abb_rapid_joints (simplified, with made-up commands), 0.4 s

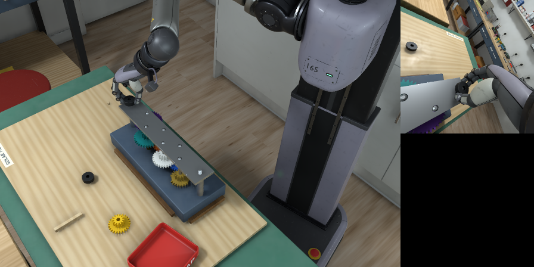R joints 163 77 11 124 -119 -89 109, 412 -370 1010, 0 0 -100, 37 -93 0, 23, tips 13 21 105, 20 57 105, 5 57 105, -8 34 49. Torso joints 816. Base. Camera 928 239 1730, -54 -40 -74, -60 80 1
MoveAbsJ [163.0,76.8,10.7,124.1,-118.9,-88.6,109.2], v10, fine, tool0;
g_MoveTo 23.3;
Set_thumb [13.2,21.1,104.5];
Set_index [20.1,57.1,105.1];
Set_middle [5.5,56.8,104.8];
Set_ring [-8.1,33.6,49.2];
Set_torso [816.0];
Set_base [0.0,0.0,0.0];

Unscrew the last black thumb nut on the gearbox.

MoveAbsJ [161.5,105.1,25.1,127.8,-133.5,-91.7,69.4], v300, fine, tool0;
g_MoveTo 8.5;
Set_thumb [12.8,34.3,101.1];
Set_index [19.4,52.6,104.1];
Set_middle [5.4,53.1,103.8];
Set_ring [-8.1,34.5,48.1];
Set_base [-0.1,0.0,0.0];
